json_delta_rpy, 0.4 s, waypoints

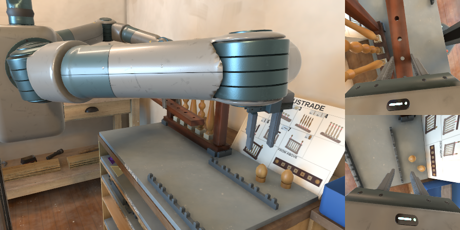R 628 -369 186, 11 13 -99, 94 -34 6, 55. L 598 111 187, -2 -31 -95, -100 9 -1, 56. Base. Camera 33 -869 497, 48 82 -30, 87 -50 3

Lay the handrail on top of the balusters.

{"right": {"position": {"x": 67.5, "y": -14.9, "z": -24.5}, "rotation": {"roll": -5.2, "pitch": 2.2, "yaw": 35.5}}, "left": {"position": {"x": -1.3, "y": 1.8, "z": 120.6}, "rotation": {"roll": -0.2, "pitch": 0.0, "yaw": 1.9}, "grip": 0.33}, "base": {"forward": -0.1, "left": 0.1, "turn_left": 0.0}}
